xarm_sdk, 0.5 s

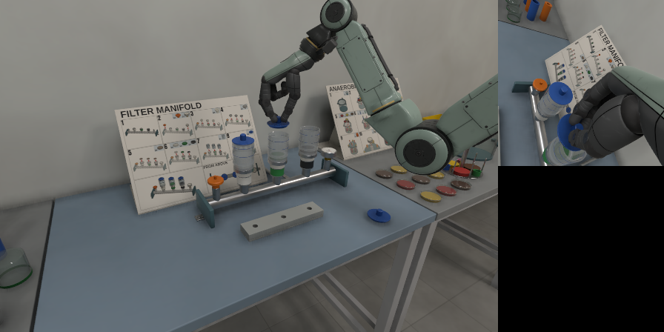R 661 -16 265, 0 0 -100, 93 35 0, 5, tips 20 42 148, 30 66 150, 8 68 150, -13 51 67. Camera 293 628 473, 53 -73 -43, -81 -58 0
arm.set_servo_cartesian([661.0, -15.6, 264.8, -180.0, -0.2, 110.8])
arm.set_gripper_position(41)
arm.move_thumb(19.6, 42.4, 148.2)
arm.move_index(30.4, 66.2, 149.7)
arm.move_middle(8.4, 67.9, 149.8)
arm.move_ring(-13.5, 51.5, 67.5)

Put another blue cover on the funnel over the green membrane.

arm.set_servo_cartesian([672.5, -41.3, 275.4, -180.0, 0.1, 110.7])
arm.set_gripper_position(0)
arm.move_thumb(20.6, 51.4, 145.2)
arm.move_index(29.4, 61.1, 147.7)
arm.move_middle(7.9, 61.3, 146.8)
arm.move_ring(-13.4, 50.7, 68.0)
